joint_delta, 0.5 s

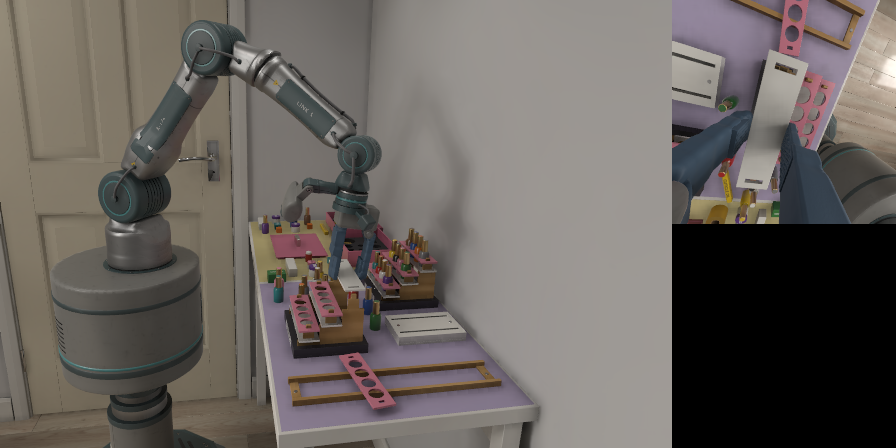R joints 54 30 96 -6 61 -119, 324 -446 921, -15 5 -99, -91 37 15, 39. Torso joints 100. Base. Camera -228 -1253 1305, 54 80 -28, 83 -55 3

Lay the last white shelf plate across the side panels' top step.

R501506502499491500491 B500500500
